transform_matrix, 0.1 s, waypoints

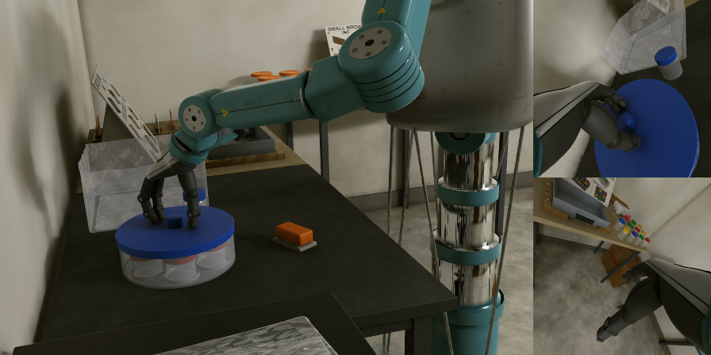R 356 -466 941, 0 0 -100, 100 0 0, 96, tips 15 -12 123, 21 106 124, 4 106 125. L 355 516 885, 0 0 -100, -100 -5 0, 61, tips 15 -9 124, 24 -86 126, 6 -85 126. Base. Camera -342 1220 1262, 55 -78 -31, -83 -56 -6
right matrix: 0.000 1.000 -0.001 0.356 1.000 0.000 -0.001 -0.466 -0.001 -0.001 -1.000 0.941; gripper: 0.096; thumb: 0.015 -0.012 0.123; index: 0.021 0.106 0.124; middle: 0.004 0.106 0.125
left matrix: 0.054 -0.999 -0.001 0.355 -0.999 -0.054 0.001 0.516 -0.001 0.001 -1.000 0.885; gripper: 0.061; thumb: 0.015 -0.009 0.124; index: 0.024 -0.086 0.126; middle: 0.006 -0.085 0.126
base: 0.000 0.000 0.000

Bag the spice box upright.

right matrix: 0.000 1.000 -0.001 0.356 1.000 0.000 -0.001 -0.466 -0.001 -0.001 -1.000 0.942
left matrix: 0.052 -0.999 -0.003 0.354 -0.999 -0.052 0.001 0.516 -0.001 0.003 -1.000 0.885; gripper: 0.048; thumb: 0.015 -0.016 0.124; index: 0.024 -0.078 0.126; middle: 0.006 -0.077 0.126
